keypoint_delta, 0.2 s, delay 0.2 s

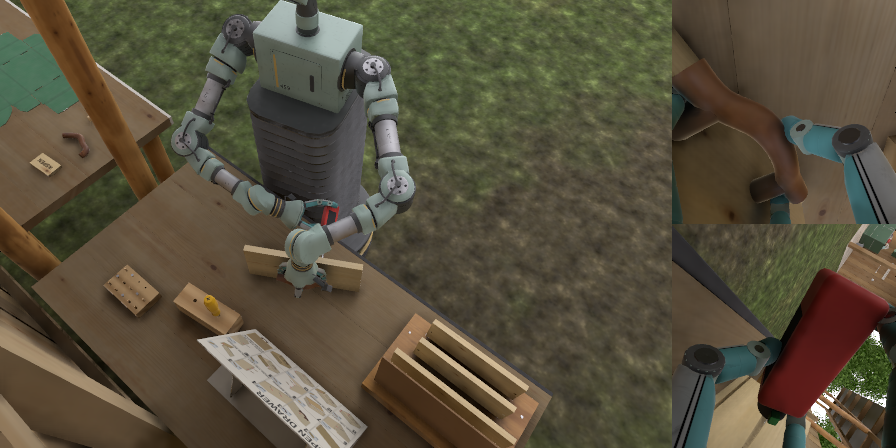R -10 1316 792, 90 43 -11, 42 -90 -12, 77, tips 0 -9 144, 58 39 150, -44 40 151. L -80 1297 566, -8 100 -5, -13 -6 -99, 82, tips 0 4 144, 59 -33 147, -63 -42 147. Base. Camera 2141, 2 86 52, 100 -2 0

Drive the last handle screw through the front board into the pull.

R499502497506487496494513498t500533473i479477503m516470499 L500501503504501515498498486t500471477i471516502m528524504 B500500500
